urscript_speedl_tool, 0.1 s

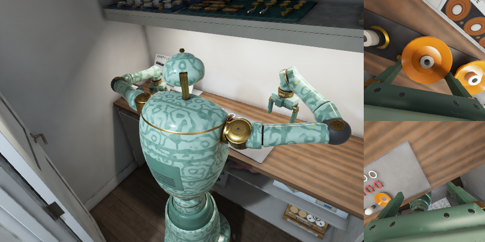R 404 685 824, -1 100 -2, 56 -1 -83, 110. L -251 853 1348, 1 100 -1, 95 -1 -31, 108. Base. Camera 1772, -7 63 78, 99 10 0

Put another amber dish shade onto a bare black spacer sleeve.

speedl(in_tool([0.000, 0.000, 0.000, 0.00, 0.00, 0.00]), a=5) # right
rq_move(0) # right
speedl(in_tool([-0.001, -0.002, 0.015, 0.00, 0.00, 0.00]), a=5) # left
rq_move(28) # left
set_base([0.000, 0.000, 0.00])
